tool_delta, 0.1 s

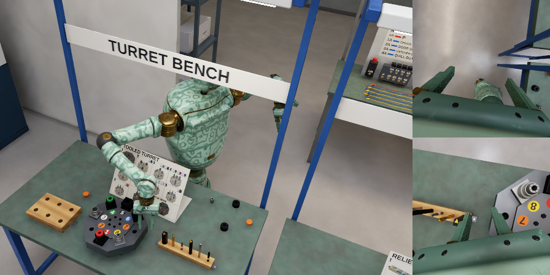R -182 1346 1004, 0 93 -38, -100 -1 -1, 43. L 525 1181 1620, 29 94 -16, -51 1 -86, 110. Base. Camera 1511, 4 63 78, 100 -7 0

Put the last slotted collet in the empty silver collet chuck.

R481446502502494496500 L500500500 B500500500
